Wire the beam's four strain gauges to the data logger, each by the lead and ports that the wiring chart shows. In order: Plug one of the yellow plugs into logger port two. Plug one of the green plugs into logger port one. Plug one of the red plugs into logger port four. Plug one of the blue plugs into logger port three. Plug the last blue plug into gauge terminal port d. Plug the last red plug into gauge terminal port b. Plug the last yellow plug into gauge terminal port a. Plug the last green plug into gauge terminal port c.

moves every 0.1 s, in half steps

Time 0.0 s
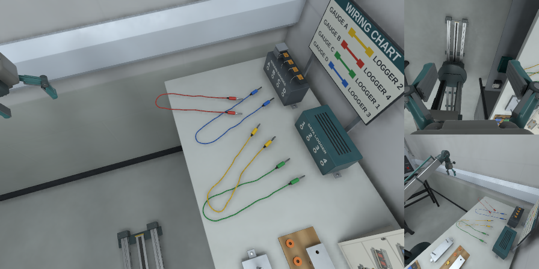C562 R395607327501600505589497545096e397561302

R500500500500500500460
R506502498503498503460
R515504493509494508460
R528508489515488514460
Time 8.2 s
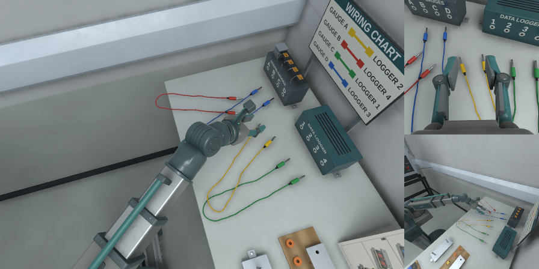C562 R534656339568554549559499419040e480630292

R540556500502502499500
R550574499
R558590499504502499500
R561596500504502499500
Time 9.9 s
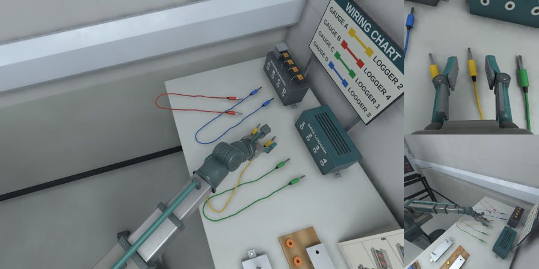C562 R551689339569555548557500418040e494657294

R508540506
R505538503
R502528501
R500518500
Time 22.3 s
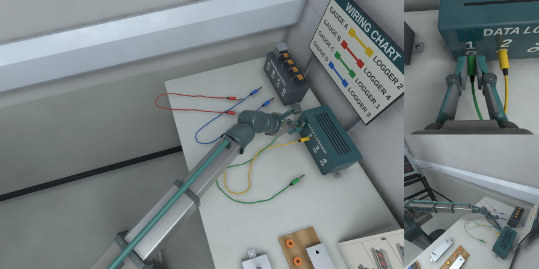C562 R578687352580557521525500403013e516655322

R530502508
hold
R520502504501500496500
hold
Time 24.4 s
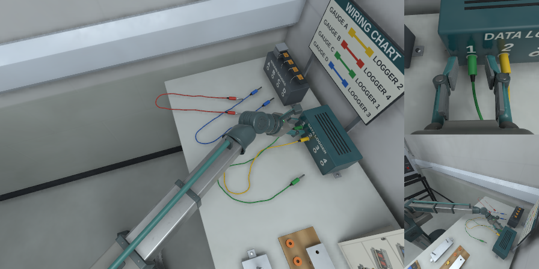C562 R579688353581555522526500403039e516656322

R493492498
R475478495
R449466499499504502500
R416466513499508504500
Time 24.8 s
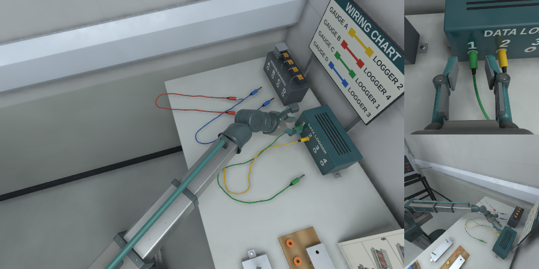C562 R574684352581556521525500403039e513653321

R392476531498514507500
R379488548498518507500
R373498556500520506500
R370504559499522504500
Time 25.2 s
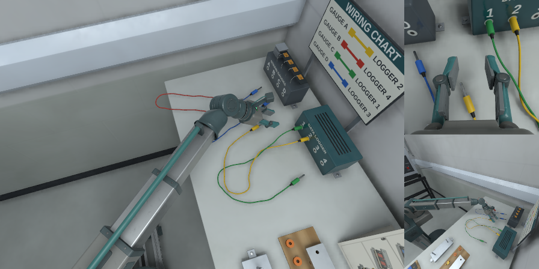C562 R553682360580559512515501401039e496649331

R370506559499522502500
R370506561499524502500
R372508560500524500500
R376512559499524498500
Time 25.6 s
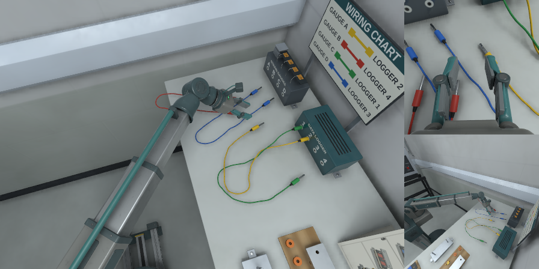C562 R531683370581559501501500400039e477649345

R388514551499522496500
R410514542499518496500
R440510529499512498500
R467506516499506498500
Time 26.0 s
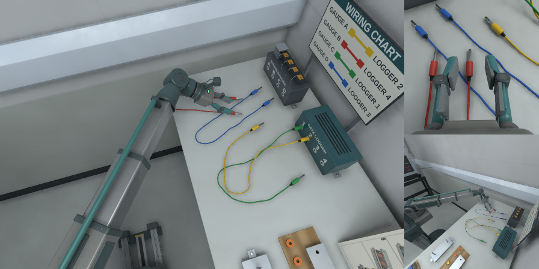C562 R516685377582557493491500400039e462652357

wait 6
R502500499
hold
hold
hold
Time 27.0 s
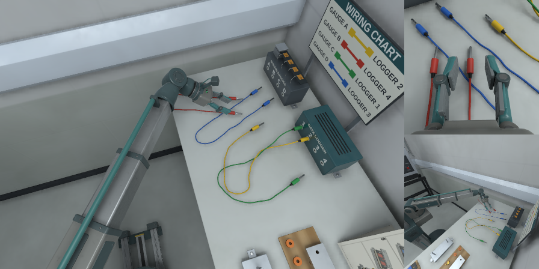C562 R515685377582557492491500400039e461653358

R513514500500504500488
R522530504500506500500
R525544505500506500500
R516548504
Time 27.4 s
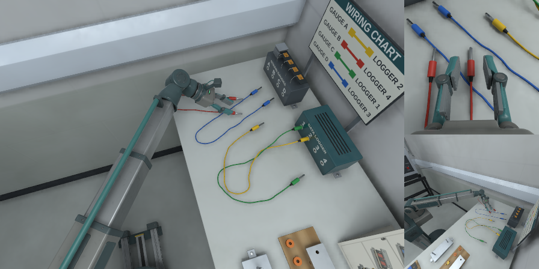C562 R518689377581557490488500401029e463656360

R509538501
R504528499
R502516499
hold
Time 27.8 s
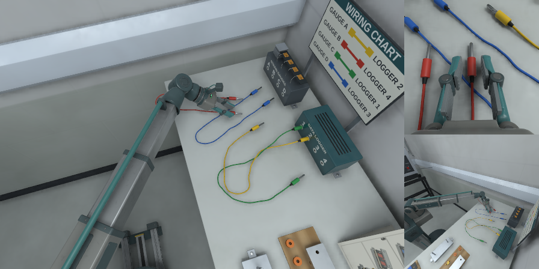C562 R519695378581557490488500401027e464661360

hold
R500500500500500500472
hold
hold
hold
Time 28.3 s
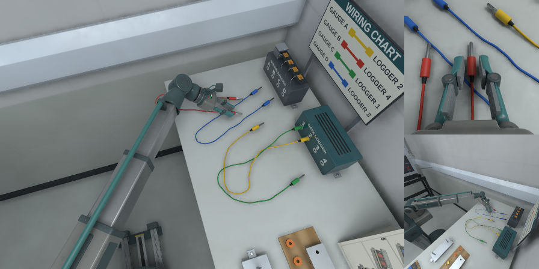C562 R519695378581557490488500401021e464661360

hold
hold
hold
hold
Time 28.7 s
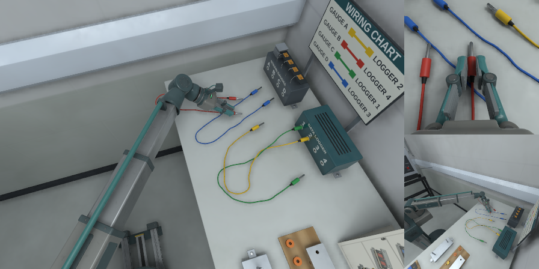C562 R519695378581557490488500401012e464661360

R500476500
R501452498
R510426486501498502500
R524418470501494504500
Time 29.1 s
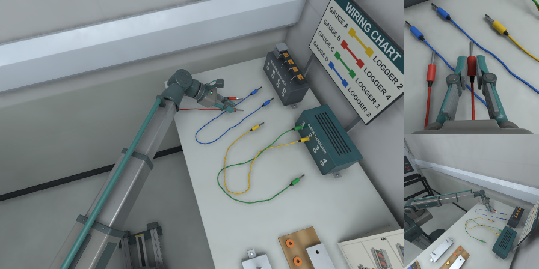C562 R520687377581558490488500401012e465656359

R548430444502488506500
R569454418502482506500
R583476401502478506500
R589488393501476504500
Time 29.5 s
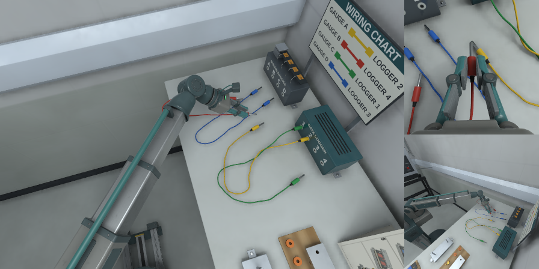C562 R532679363579561499498500400012e474646344

R588494391503476503500
R588498391502478501500
R589502393502480499500
R589504393501482498500
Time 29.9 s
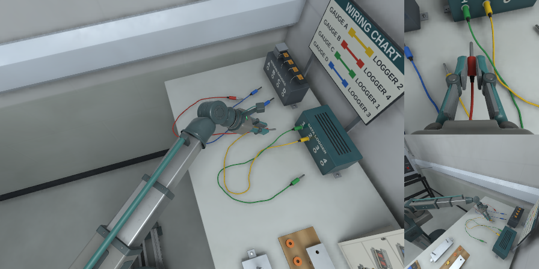C562 R545679347578562509510502401012e487645321

R589506393501482498500
R590508391501484496500
R590510391502486493500
R589514395501486491500
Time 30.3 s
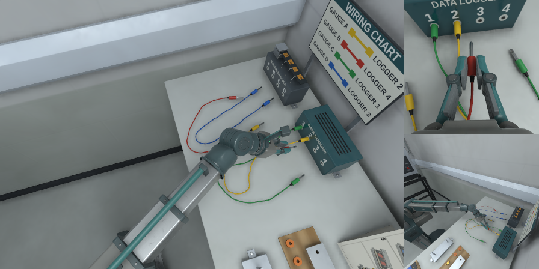C562 R563680327579559518521502402012e500647301

R584520405500488492500
R578526422498490494500
R565530447
R549530470
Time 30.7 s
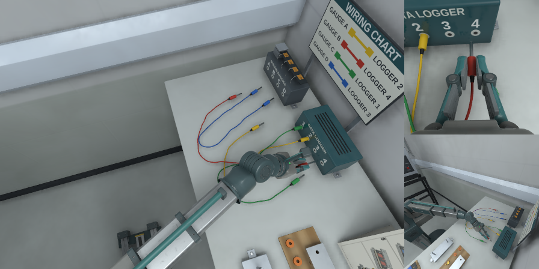C562 R576685314579557522526501404012e511652286

R530522489498500501500
hold
hold
hold
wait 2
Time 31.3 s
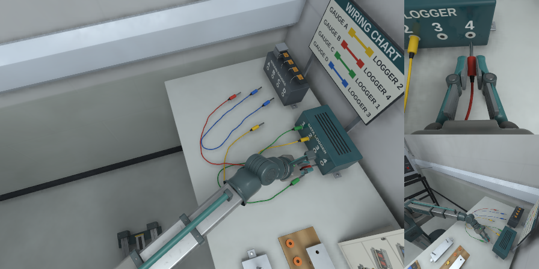C562 R579687313579557522526500403012e514654285

R509500503
R521498506501498498500
R532500509
R535500510
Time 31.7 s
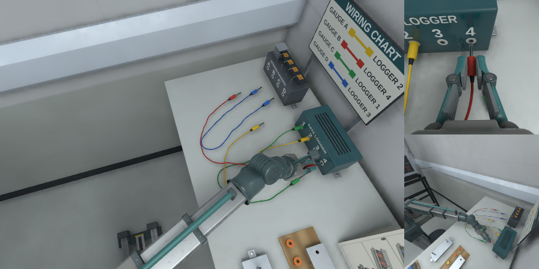C562 R582687315579557523527501404012e517654286

R535500510
R532500509
R527500506
R525500505
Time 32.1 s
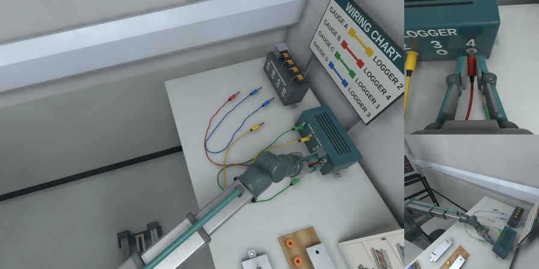C562 R586687316579557522527501404012e522654287

R521500506
R523500508
R528500508
R532500509
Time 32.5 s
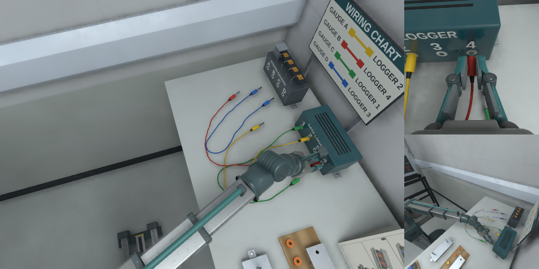C562 R587687316578558522527501404012e523654288

R535502510
R535502510
hold
hold
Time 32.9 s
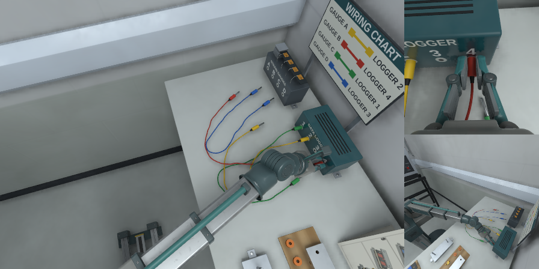C562 R590687317578558522527501404012e526654289

hold
R507500502
R496500499
R493500498
hold
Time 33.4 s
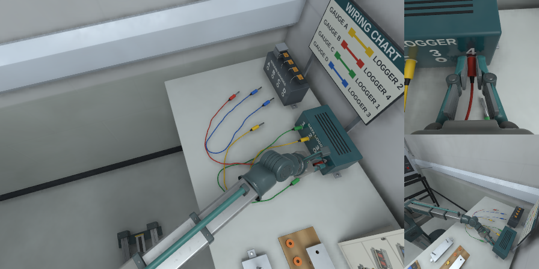C562 R590687317579556523527501404012e524654288

hold
R500500500500500500500
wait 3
R498500501500500500527
hold
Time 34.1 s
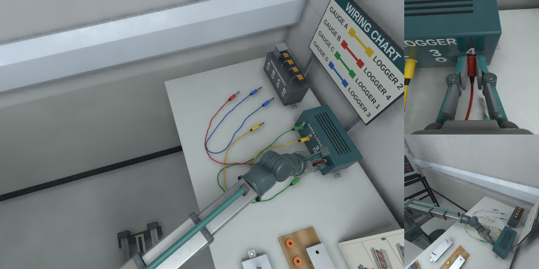C562 R589687317580556523527501404015e524655288

hold
hold
hold
hold
R500498500
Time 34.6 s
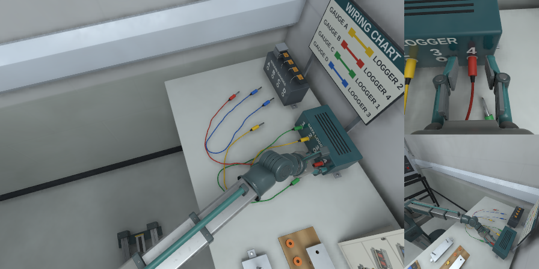C562 R589687317580556523527501404039e524655288

R487486500
R469470501498498501500
R450464528498494501500
R438470563500488500500
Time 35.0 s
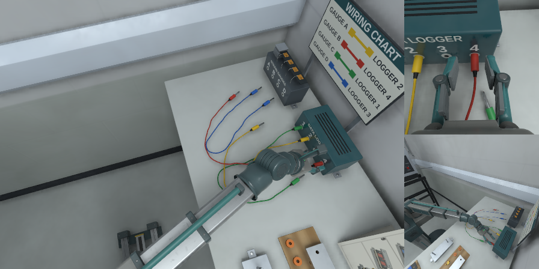C562 R585683318579556524528500404039e520651289

R436482599500484500500
R438494619500480500500
R443502628500480500500
R446506630502480499500
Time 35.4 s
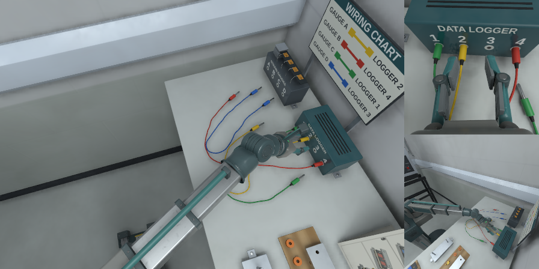C562 R574681336576556531538500408039e513650300

R444506632501480498500
R444506630501480498500
R444506630500480500500
R444508630500480500500
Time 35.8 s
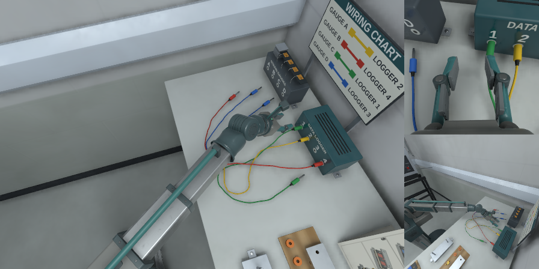C562 R565682358573555540548500412039e507651316

R445512628500480500500
R447514621500482500500
R458514601500486500500
R468510575500490500500
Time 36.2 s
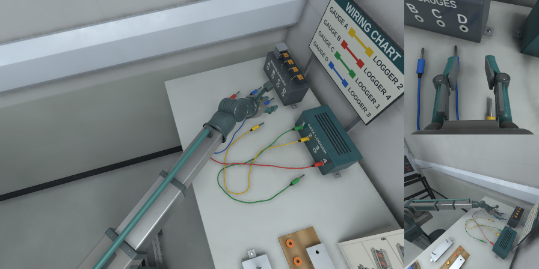C562 R556684379568556547557500418039e502653331

R481508546500492500500
hold
hold
hold
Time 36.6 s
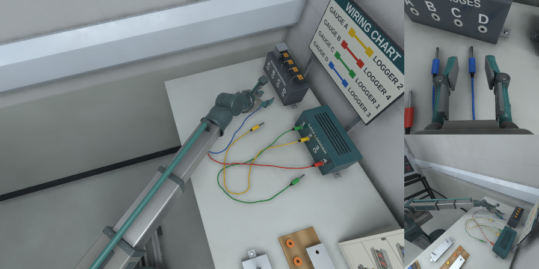C562 R553685384567555549560500420039e501654336

hold
R511514507502500499488
R519530515502502499500
R522546516
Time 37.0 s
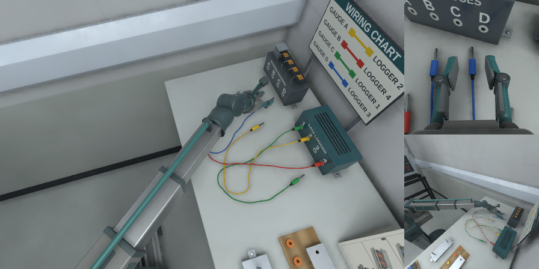C562 R555688386567555550559500420037e502656336

R516550512
R507542504
R502532501
R500518500
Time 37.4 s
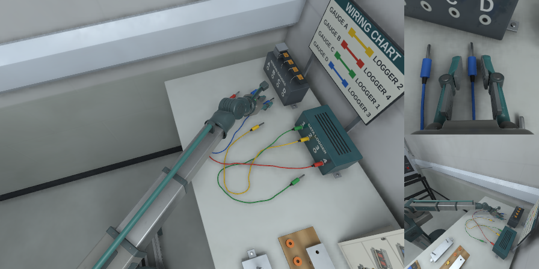C562 R556695387567555549559500419027e504662338

R500508500
hold
R500500500500500500472
hold
hold
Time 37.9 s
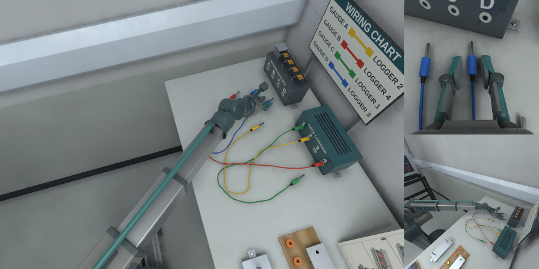C562 R556696387567555549559500419027e504663338

hold
hold
hold
hold
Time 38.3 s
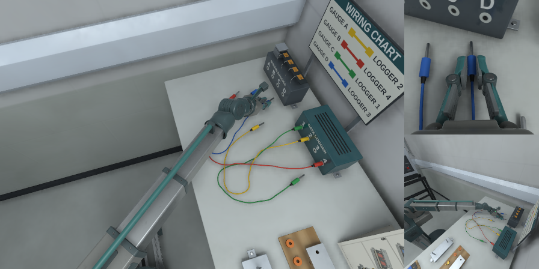C562 R556696387567555549559500419013e504663338

hold
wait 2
R500476500
R501452498
R503424482500502500500
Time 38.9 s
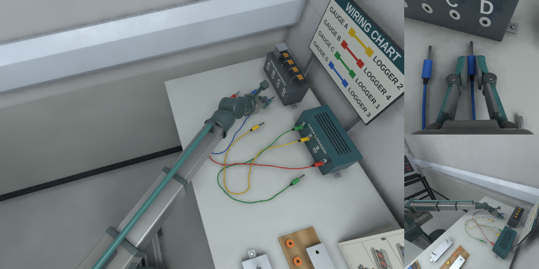C562 R556692387567555549559500419012e504660338

R509414462500506500500
R517428426502510499500
R526452394504516499500
R530476372504520499500
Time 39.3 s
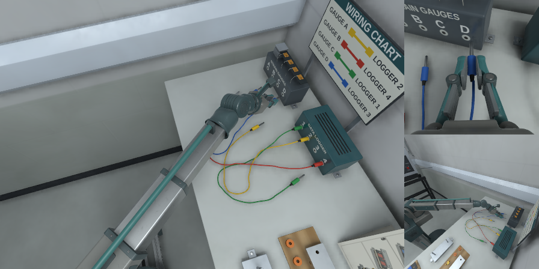C562 R559680376570554546555501416012e504650330

R531488363501522498500
R532498360501522498500
R532504360499522498500
R532510360500524500500
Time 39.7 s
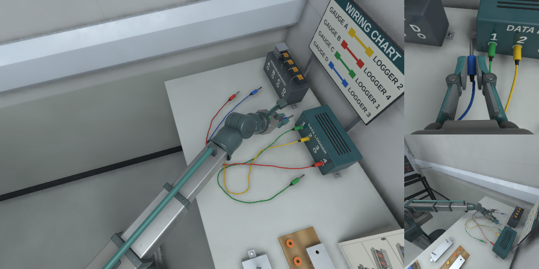C562 R565679353576553538544501410012e505649312

R533514362500524500500
R535522374498522501500
R536530391498520501500
R535536424497516503500
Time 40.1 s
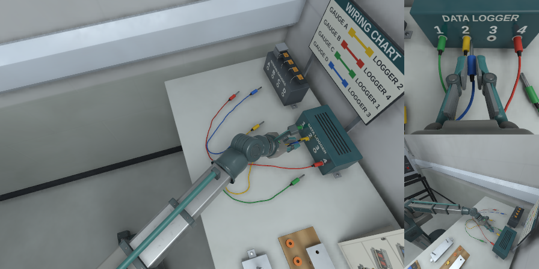C562 R571682331580553528532501405012e508652298

R531538459497510503500
R522528483497506503500
hold
hold
